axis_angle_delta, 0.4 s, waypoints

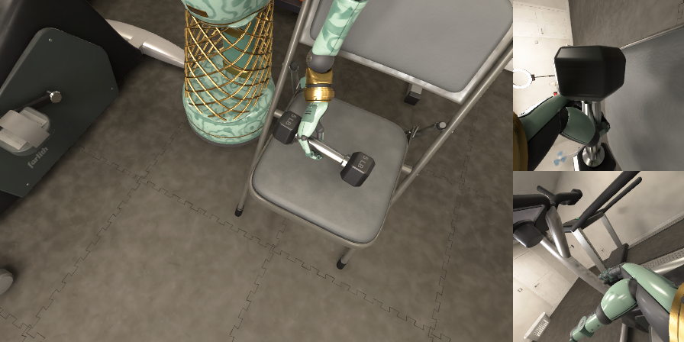R 480 -266 819, 99 16 -5, 15 -98 -11, 81, tips 13 -10 103, 18 89 104, 3 90 105. L 311 441 509, 14 67 -73, -96 26 5, 0, tips 19 -36 100, 18 -44 102, 4 -51 105. Camera 665 430 1074, -38 -16 -91, -45 89 4

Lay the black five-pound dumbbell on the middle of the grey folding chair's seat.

right position: -0.1 -0.1 0.0; rotation: 0.82 -0.22 -0.53 0.1
left position: -3.2 3.9 -2.7; rotation: 0.04 0.09 1.00 6.5; thumb: -0.1 -2.5 -1.5; index: -0.2 1.6 -0.8; middle: 0.0 1.3 -0.7
